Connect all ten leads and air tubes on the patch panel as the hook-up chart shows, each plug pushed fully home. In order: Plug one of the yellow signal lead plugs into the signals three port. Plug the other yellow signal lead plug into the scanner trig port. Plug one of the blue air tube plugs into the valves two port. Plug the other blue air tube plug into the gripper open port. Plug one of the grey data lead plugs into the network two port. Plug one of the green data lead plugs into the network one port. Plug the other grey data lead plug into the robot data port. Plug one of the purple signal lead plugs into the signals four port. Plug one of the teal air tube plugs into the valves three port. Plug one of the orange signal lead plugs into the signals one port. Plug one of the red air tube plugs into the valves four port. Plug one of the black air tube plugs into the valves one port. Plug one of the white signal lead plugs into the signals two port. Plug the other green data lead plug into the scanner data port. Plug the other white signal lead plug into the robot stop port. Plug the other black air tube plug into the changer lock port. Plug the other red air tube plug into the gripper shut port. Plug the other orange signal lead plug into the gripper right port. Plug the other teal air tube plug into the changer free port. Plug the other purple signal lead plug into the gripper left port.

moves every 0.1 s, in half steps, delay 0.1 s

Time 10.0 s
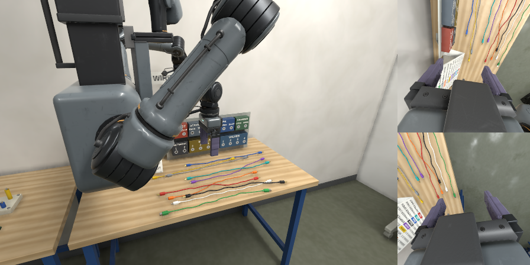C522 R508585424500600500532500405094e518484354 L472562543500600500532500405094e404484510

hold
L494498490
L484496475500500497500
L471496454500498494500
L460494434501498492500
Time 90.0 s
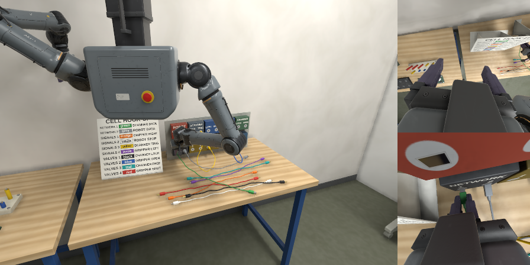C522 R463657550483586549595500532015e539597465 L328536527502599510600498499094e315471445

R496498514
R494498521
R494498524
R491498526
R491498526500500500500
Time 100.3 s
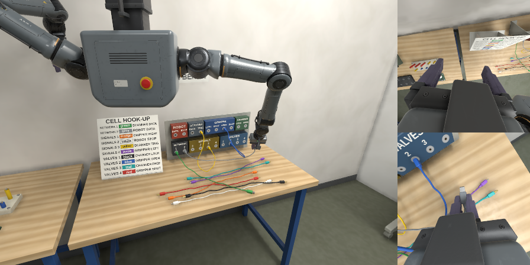C522 R589645548501585553600500498015e582524472 L329523527502599510600498499094e316458445

R457476413500492500500
R442482416500494500500
R433488421500496500500
R427492426501496502500
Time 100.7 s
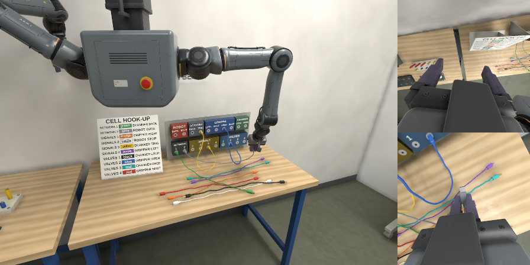C522 R579640529498585553600500504015e583507481 L328523527502599510600498499094e316458445

R420494431
R419496435500498500500
R415498441500496500500
R411500447
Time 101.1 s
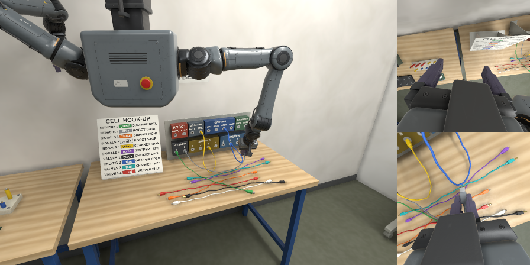C522 R562638514497585553600500506015e583506481 L328523527502599510600498499094e316458445

R406500454500496500500
R402502462500496500500
R400504475500494500500
R397506487500494500500
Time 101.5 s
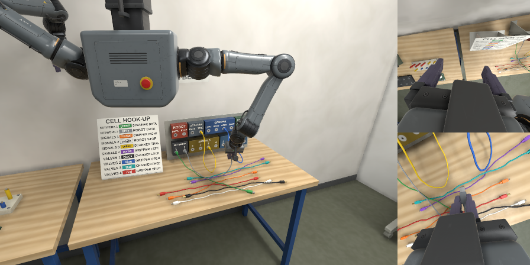C522 R540639504495585553600500509015e583514473 L329523527502599510600498499094e316458445

R396508504500494500500
R398510519498494501500
R401512532500492503500
R406512543501494502500
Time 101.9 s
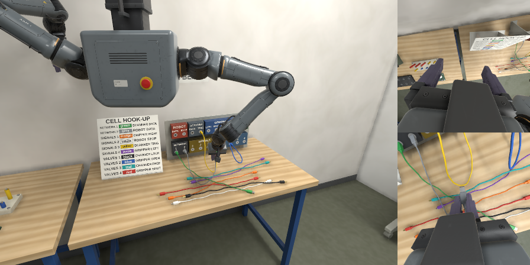C522 R518641506492585552599500514015e580529461 L328523527502599510600498499094e316458445

R409510551500494500500
R412506557500494500500
R416502561500496500500
R417496563498496501500
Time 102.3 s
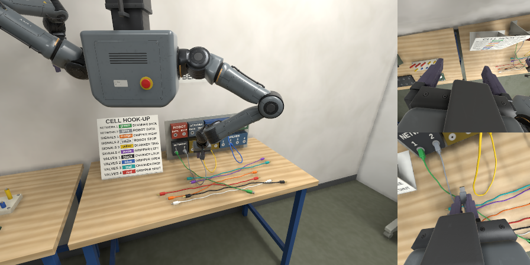C522 R497642517490585552598500519015e571549453 L329523527502599510600498499094e316458445

R418482564500494500500
R422470563500494500500
R426458558
R432446555501494502500
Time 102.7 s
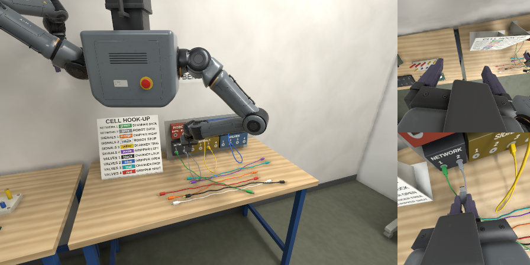C522 R479638531488585551597500522015e559568454 L328523527502599510600498499094e316458445

R437444556500492500500
R444448558500490500500
R456466550500490500500
R476486539500492500500
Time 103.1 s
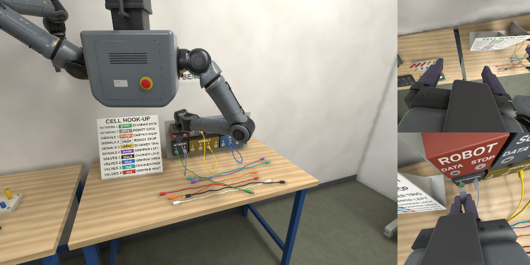C522 R466626544485585551596500529015e547580462 L328523527502599510600498500094e316458445

R490496522501494502500
R495500507
hold
hold
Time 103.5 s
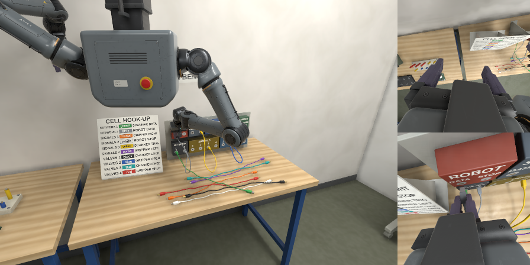C522 R463625548483585551595500532015e539584459 L328523527502599510600498499094e316458445

R500500500
hold
hold
R497500505499500498500
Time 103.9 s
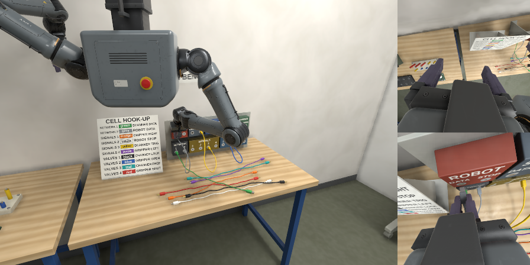C522 R464625548483585551595500532015e539584459 L328523527502599510600498499094e316458445

R495500512496500498500
R495500515
R493500511500500500500
R496500511
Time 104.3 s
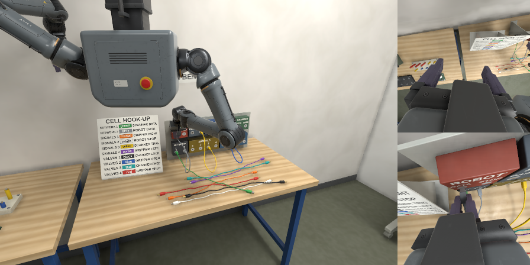C522 R463625550483586549595500532015e535586458 L328523527502599510600498499094e316458445

R496500514
hold
hold
hold
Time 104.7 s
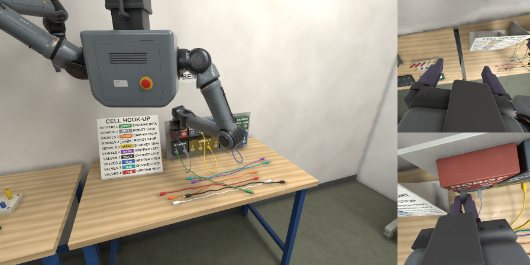C522 R462625551484586549595500532015e533587459 L329523527502599510600498499094e316458445

R496500511
R494500518
R491500523
R489500528
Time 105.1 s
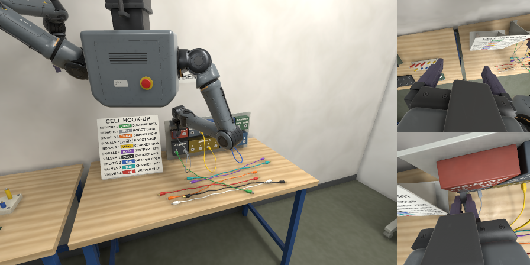C522 R462625551484586548595500532015e532587459 L329524527502599510600498499094e316458445

R491498526500500500500
R493498522497500500500
hold
R493500519
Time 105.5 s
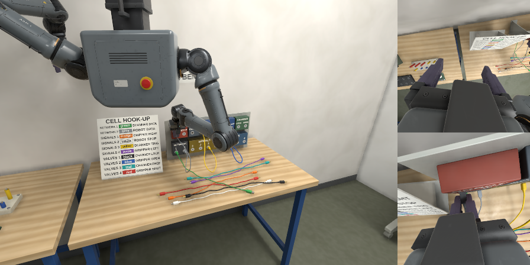C522 R462625552485588545595500532015e527589459 L329524527502599510600498499094e316458445

R496500508507500502500
R500500500508500504500
R500500497
R500500497504500502500
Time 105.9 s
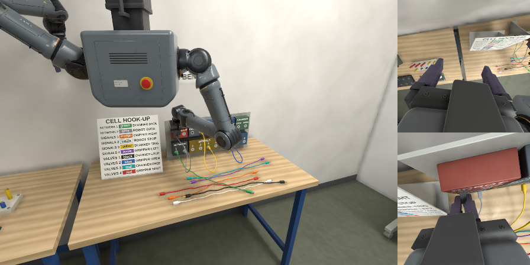C522 R462625552483586548595500532015e531588459 L328523527502599510600498500094e316458445

hold
R499498498500500500500
hold
hold
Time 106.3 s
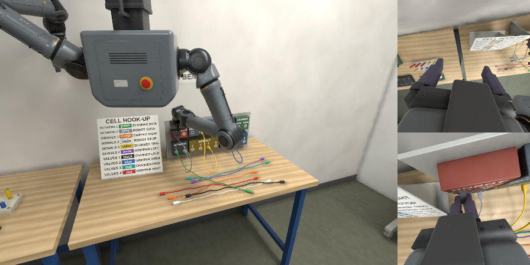C522 R462625552484585549595500532015e533587460 L328523527502599510600498500094e316458445

R500500497500500500511
hold
hold
hold
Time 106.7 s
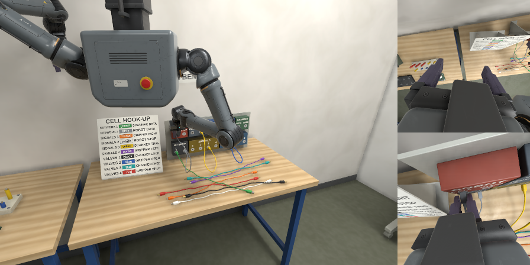C522 R462625552484585549595500532024e533587460 L328523527502599510600498499094e316458445

Re505496503
Re521492516
Re534488531
R501498502e537486537
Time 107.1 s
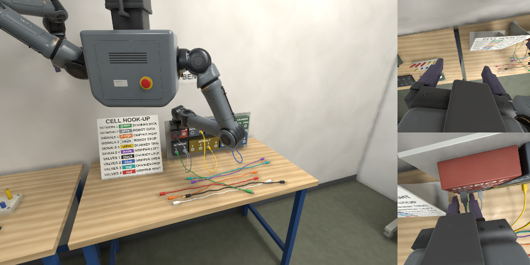C522 R462626552484585549595500532026e536586462 L328523527502599510600498499094e315458445

Re532484538
Re530484538
Re528484539
Re525484542
